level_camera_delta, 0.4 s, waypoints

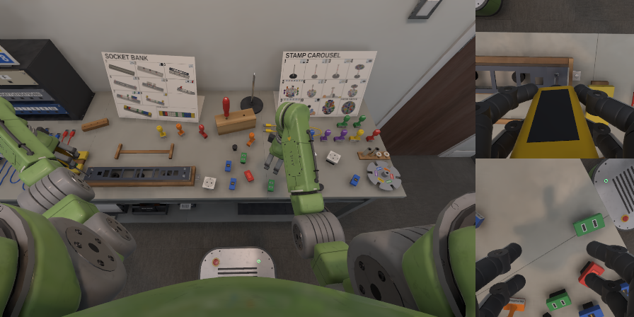R 151 677 371, 0 100 0, -52 0 -85, 64, tips 18 -40 147, 18 40 146, -18 40 146, -18 -40 146. L -613 624 340, 1 100 0, -100 1 0, 33, tips 19 25 145, 18 -24 146, -18 -22 145, -18 28 145. Base. Camera 802, 0 87 49, 100 0 0

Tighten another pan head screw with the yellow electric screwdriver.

R499500500500500500499t500500500i500500500m500500500r500500500 L500507499500500500485t498461479i503552461m504548468r505461485 B500500500
